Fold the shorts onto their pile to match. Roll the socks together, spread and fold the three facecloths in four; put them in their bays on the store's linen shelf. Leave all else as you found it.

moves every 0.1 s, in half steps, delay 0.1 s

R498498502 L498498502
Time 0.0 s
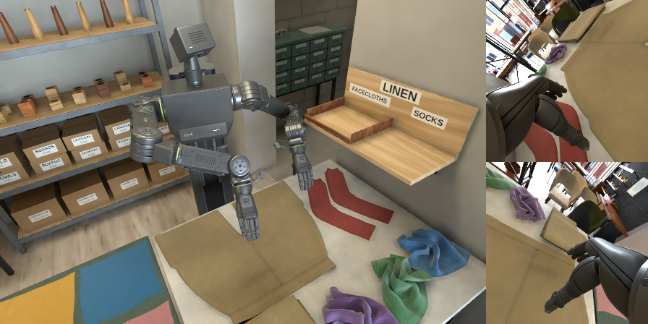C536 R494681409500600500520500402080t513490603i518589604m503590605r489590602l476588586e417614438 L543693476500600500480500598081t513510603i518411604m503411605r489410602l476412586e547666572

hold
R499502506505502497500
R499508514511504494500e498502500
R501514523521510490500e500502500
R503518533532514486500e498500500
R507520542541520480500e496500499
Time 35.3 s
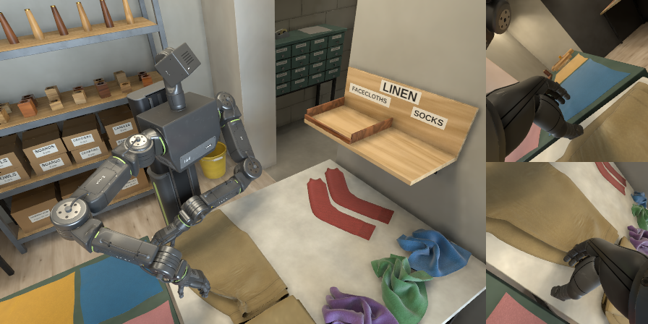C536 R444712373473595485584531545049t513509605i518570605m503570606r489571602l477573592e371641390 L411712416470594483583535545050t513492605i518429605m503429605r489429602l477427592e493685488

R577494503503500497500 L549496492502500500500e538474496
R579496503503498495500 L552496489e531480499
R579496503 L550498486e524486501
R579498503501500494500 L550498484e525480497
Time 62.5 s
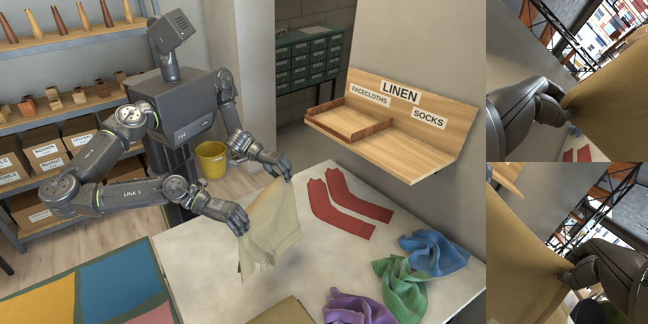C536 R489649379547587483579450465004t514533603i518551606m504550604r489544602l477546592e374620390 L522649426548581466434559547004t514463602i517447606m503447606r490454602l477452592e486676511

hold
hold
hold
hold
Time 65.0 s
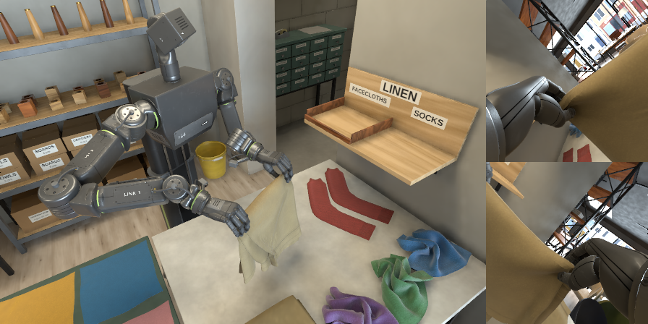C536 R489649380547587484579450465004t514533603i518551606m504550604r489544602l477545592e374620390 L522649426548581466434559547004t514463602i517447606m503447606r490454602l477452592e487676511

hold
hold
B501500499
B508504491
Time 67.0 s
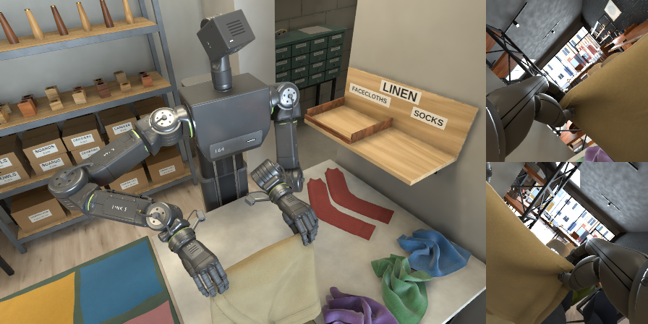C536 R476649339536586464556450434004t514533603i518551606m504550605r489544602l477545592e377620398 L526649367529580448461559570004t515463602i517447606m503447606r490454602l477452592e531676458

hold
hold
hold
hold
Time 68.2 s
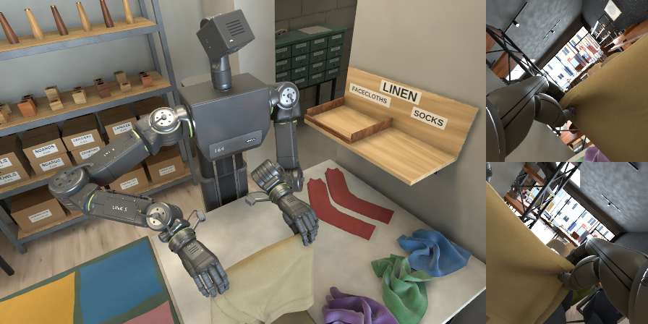C536 R476649338535587465556450434004t514533603i519551606m504550605r489544602l477545592e378620397 L527649366529581448461559571004t515463602i517447606m503447606r490454602l477452592e532676458

R507496487498500498500 L509496488498502500500e519492488
R514494472495502497500 L515494470e536484475
R523492452491502494500 L525492450496506499500e543478464
R528492437489504494500 L531492435494506499500e537474463
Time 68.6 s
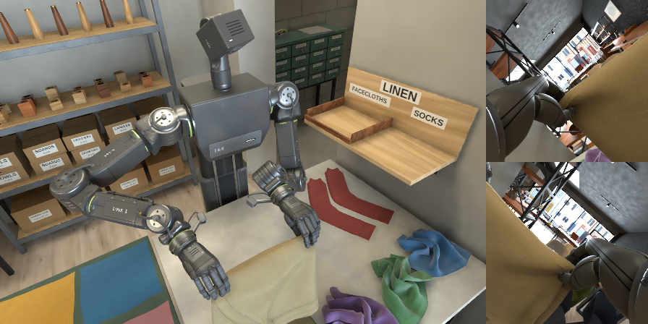C536 R478649334537585463555448435004t514533603i519551606m504550605r489544602l477545592e380621396 L528648362529580447462560571004t515463602i517447606m503447606r490454602l477452592e536674455

R530492427490504492500 L534494428493508496500
R531492423488504491500 L535494424493508496500
R531494423488504491500 L535496424493508496500
R531496423488504491500 L534496421492508498500
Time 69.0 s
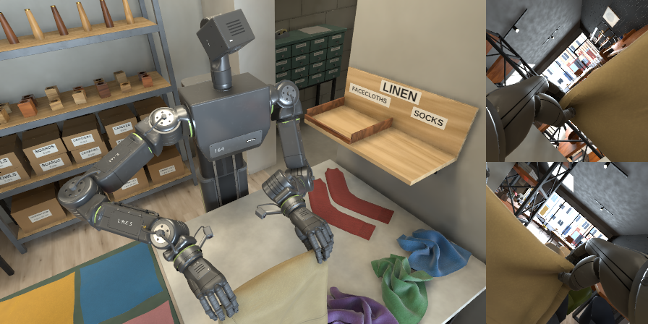C536 R483648322540581457551442437004t514533603i519551606m504550605r489545602l477545592e387625391 L534648349528578444466563570004t515463602i517447606m503447606r490454602l477452592e540670450

R531498423489504494500 L534496421e537458455
R532498421491502494500 L532498421e550448450
R530500421 L534500421496502499500e552440448
R530504421495502497500 L534504421e533444450
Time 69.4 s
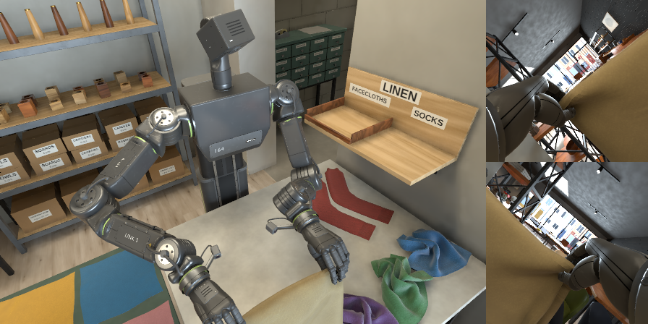C536 R488648308542578453549437439004t514533603i519551606m504550605r489545602l477545592e396628386 L539648336527576441468565569004t515463602i517447606m503447606r490454602l477452592e546662442

R530504421495502497500 L534506421496500499500e512448454
R529508422495502497500 L532508421496500499500e498448452
R530510421495500497500 L530508421e501440451
R527512422495500497500 L527510422496502499500e499436449
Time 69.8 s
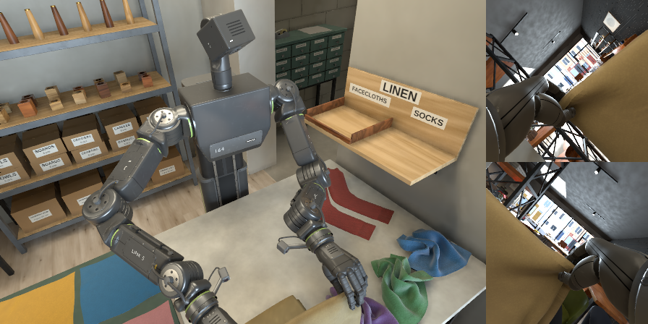C536 R493650295543576452547435440004t514533603i519551606m504550605r489545602l477545592e407627380 L544650323528575440469566569004t515463602i517447606m503447606r490454602l477452592e548654435

R523508433495500497500 L524510436e502438455
R517504450 L521508451e502446464
R510500472 L512502474498500500500e501462476
L506498489
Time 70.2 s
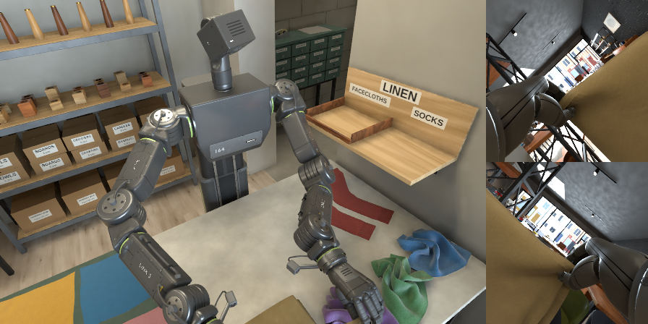C536 R496651286544575451547434442004t514533603i519551606m504550605r489545602l477545592e415625377 L547651313527575439469566568004t515463602i517447606m503447606r490454602l477452592e548647430

R502496500498502500500
hold
hold
L501498504
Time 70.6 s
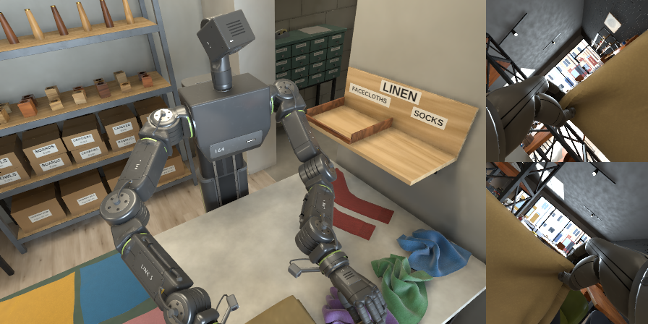C536 R496651285544574450546433442004t514533603i519551606m504550605r489545602l477545592e418625377 L547651312528574439469567568004t515463602i517447606m503447606r490454602l477452592e548644428

hold
hold
hold
R498496508 L499496506
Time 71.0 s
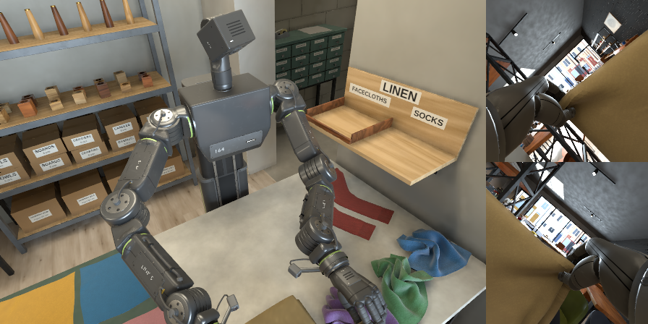C536 R496651285544574450546433442004t514533603i519551606m504550605r489545602l477545592e418625377 L547651312528574439469567568004t515463602i517447606m503447606r490454602l477452592e548645428

hold
hold
hold
hold
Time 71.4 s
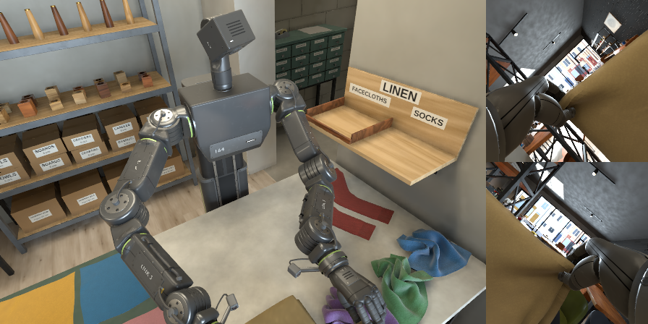C536 R496651285544574450546433442004t514533603i519551606m504550605r489545602l477545592e417625377 L547651312528574439469567568004t515463602i517447606m503447606r490454602l477452592e548645428

hold
hold
hold
hold
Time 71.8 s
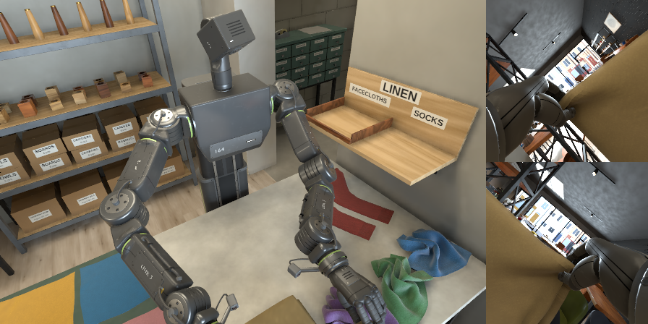C536 R496651285544574450546433442004t514533603i519551606m504550605r489545602l477545592e417625377 L547651312528574439469567568004t515463602i517447606m503447606r490454602l477452592e548645428

hold
hold
hold
hold
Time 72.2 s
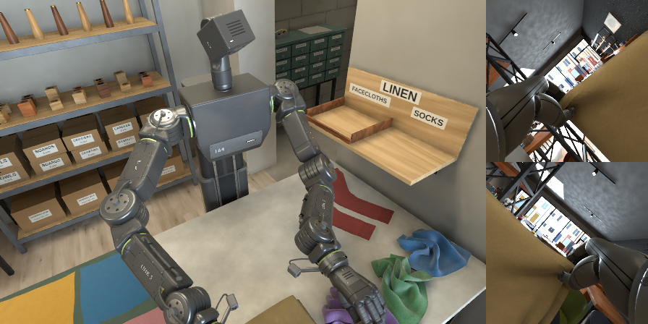C536 R496651285544574450546433442004t514533603i519551606m504550605r489545602l477545592e417625377 L547651312528574439469567568004t515463602i517447606m503447606r490454602l477452592e548645428

hold
hold
hold
hold
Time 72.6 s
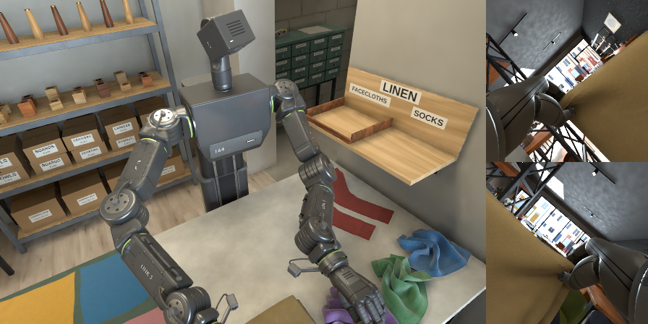C536 R496651285544574450546433442004t514533603i519551606m504550605r489545602l477545592e417625377 L547651312528574439469567568004t515463602i517447606m503447606r490454602l477452592e548645428

hold
R501500506 L501500506
R502510509 L502508509
R501522513 L503522513498498500500
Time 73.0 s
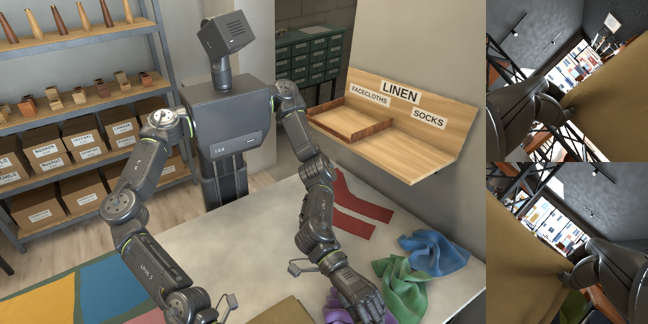C536 R496651285544574450546433442004t514533603i519551606m504550605r489545602l477545592e417625377 L547652312528574439469567568004t515463602i517447606m503447606r490454602l477452592e548645428

R502538519 L502536519498496500500
R499546524 L501548525498494500500
R497552530 L498550528
R493552531 L495552532500496500500
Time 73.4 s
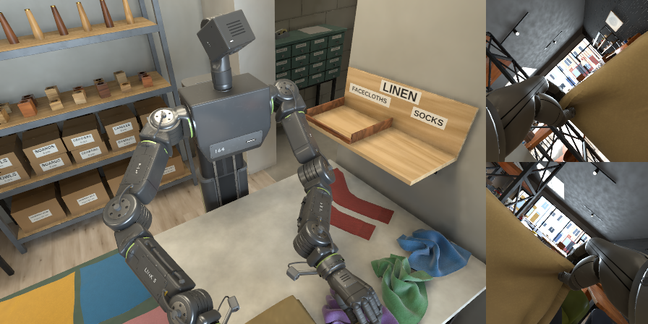C536 R496659288544574450546433442004t514533603i519551606m504550605r489545602l477545592e417632379 L547659315529574439468567567004t515463602i517447606m503447606r490454602l477452592e548649431

R490552535 L490552535
R486550538 L486550538
R481550539 L481550539
R479548540 L479548540
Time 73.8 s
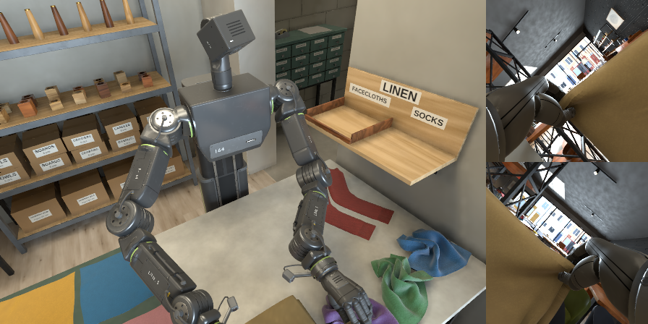C536 R494666292544574450546433442004t514533603i519551606m504550605r489545602l477545592e415639382 L545666320530574440467567566004t515463602i517447606m503447606r490454602l477452592e548654434

R476546542 L479548540e500530527
R478546542 L478546542e500528527
R478546542498500498500 L480546543498500500500
R481546541 L480546543
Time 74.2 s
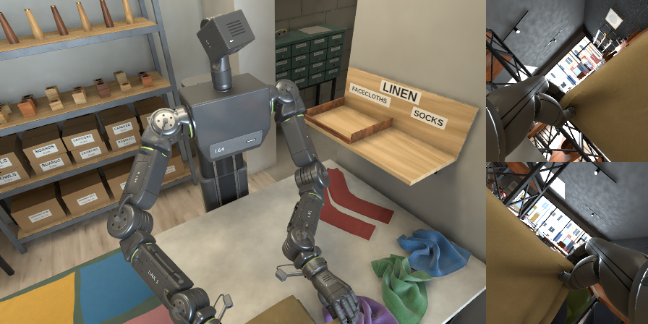C536 R490675299544574450546433442004t514533603i519551606m504550605r489545602l477545592e410648389 L541675327530574440467567566004t515463602i517447606m503447606r490454602l477452592e547661441

R480546543 L480546543
R480546543498500500500 L481546541498500500500
R478546542 L480546543
R478546542498500500500 L480546543
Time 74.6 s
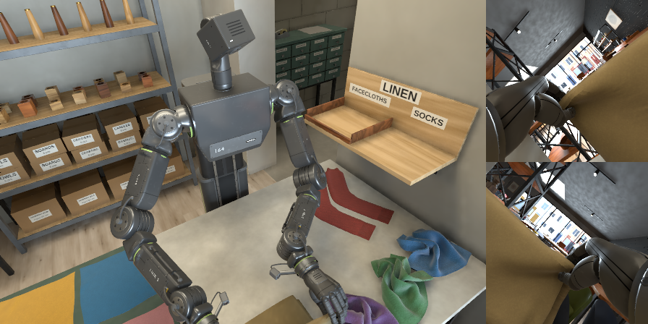C536 R487683305545574449546432442004t514533603i519551606m504550605r489545602l477545592e407656396 L538683333530573439467568566004t515463602i517447606m503447606r490454602l477452592e547665446

R478544542 L480546543498500500500
R478544542497500497500 L478546542496500499500
R478544542 L478546542
R480546543497500497500 L478546542497500497500
